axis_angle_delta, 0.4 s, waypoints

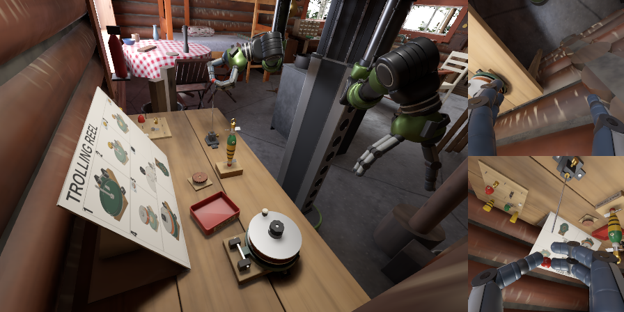R 468 -87 1083, 76 5 -65, -33 88 -33, 9, tips 0 -12 130, 12 15 135, -12 13 131. L 308 471 1033, 21 17 -96, -66 75 -1, 126, tips 0 75 145, 12 -74 147, -12 -74 147. Base. Camera 826 556 1318, -48 -65 -59, -83 54 9

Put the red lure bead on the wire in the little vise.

right position: -0.3 -0.4 -2.1; rotation: -0.34 0.69 -0.64 0.2; gripper: 0.6; thumb: 0.0 0.2 -0.1; index: 0.0 0.0 0.0; middle: 0.0 -0.4 -0.2
left position: 0.0 0.0 0.0; rotation: 0.87 -0.49 -0.02 0.1
base: 0.0 0.0 0.0
